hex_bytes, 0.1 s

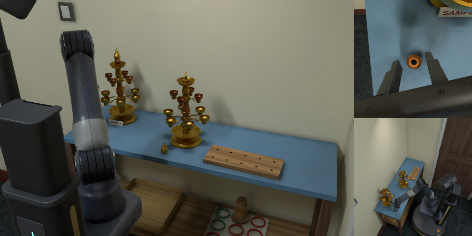R -386 738 1389, 2 97 26, 100 0 -8, 42. Base. Camera 774, -1 46 89, 100 1 0

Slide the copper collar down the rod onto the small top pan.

7F07FE83F8008008009EE800800800
